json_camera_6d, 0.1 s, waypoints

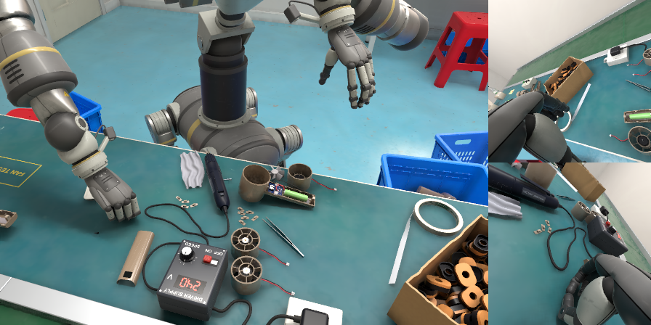R -241 108 739, -2 76 65, 81 39 -44, 0, tips 14 33 90, 16 45 91, 5 37 59, -8 34 53, -18 33 48. L 184 -138 698, -1 76 65, -49 -57 65, 81, tips 13 10 103, 18 -89 104, 3 -90 105, -11 -90 102, -24 -88 86. Camera 1316, 2 -76 -65
{"right": {"position": [-0.241, 0.108, 0.739], "rotation": [0.589, -0.522, 0.618, 0.808, 0.394, -0.438], "gripper": 0.000, "thumb": [0.014, 0.033, 0.090], "index": [0.016, 0.045, 0.091], "middle": [0.005, 0.037, 0.059], "ring": [-0.008, 0.034, 0.053], "little": [-0.018, 0.033, 0.048]}, "left": {"position": [0.184, -0.138, 0.698], "rotation": [-0.869, 0.314, -0.381, -0.494, -0.575, 0.653], "gripper": 0.081, "thumb": [0.013, 0.010, 0.103], "index": [0.018, -0.089, 0.104], "middle": [0.003, -0.090, 0.105], "ring": [-0.011, -0.090, 0.102], "little": [-0.024, -0.088, 0.086]}}

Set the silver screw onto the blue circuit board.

{"right": {"position": [-0.241, 0.109, 0.740], "rotation": [0.583, -0.521, 0.623, 0.812, 0.391, -0.434], "gripper": 0.000, "thumb": [0.015, 0.036, 0.089], "index": [0.016, 0.043, 0.090], "middle": [0.005, 0.037, 0.058], "ring": [-0.008, 0.034, 0.051], "little": [-0.017, 0.033, 0.047]}, "left": {"position": [0.183, -0.138, 0.698], "rotation": [-0.868, 0.314, -0.384, -0.496, -0.573, 0.652], "gripper": 0.081, "thumb": [0.013, 0.010, 0.103], "index": [0.018, -0.089, 0.104], "middle": [0.003, -0.090, 0.105], "ring": [-0.011, -0.090, 0.102], "little": [-0.024, -0.088, 0.086]}}
